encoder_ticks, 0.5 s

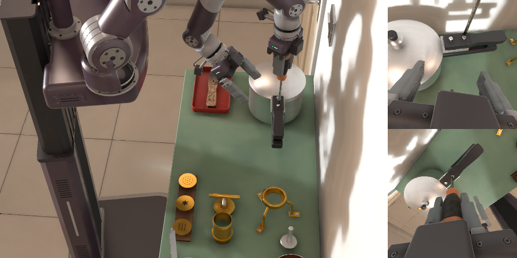R joints -15 38 26 74 0 41 59, 511 -71 302, 0 0 -100, -70 -71 0, 30. L joints -29 69 11 119 1 -66 0, 435 -12 176, 65 -35 -68, -47 -88 -1, 93. Torso joints 969. Base. Camera 185 -1315 1534, 4 65 -76, 100 -9 -2
1880,2485,2340,2891,2046,2520,2724,30,1722,2830,2169,3401,2055,1297,2045,93,969,0,0,2048

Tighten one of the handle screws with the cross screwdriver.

1882,2484,2341,2893,2046,2524,1962,21,1722,2830,2169,3401,2055,1297,2045,93,969,0,0,2048
